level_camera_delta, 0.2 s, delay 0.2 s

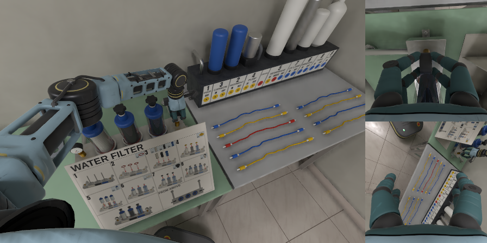R 500 247 133, -42 88 23, -70 -48 53, 112, tips 19 -66 131, 19 66 131, -19 66 131, -19 -66 131. L -27 585 472, 0 100 1, 32 1 -95, 15, tips 19 14 130, 19 -16 130, -19 -15 131, -19 16 130. Base. Head 14 53. Camera 1501, 0 80 60, 100 0 0

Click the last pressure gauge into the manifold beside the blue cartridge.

R500501504500500500500t500500500i500500500m500500500r500500500 L499498501499500500486t500469481i500545465m500546462r500455464 B500500500 E501500
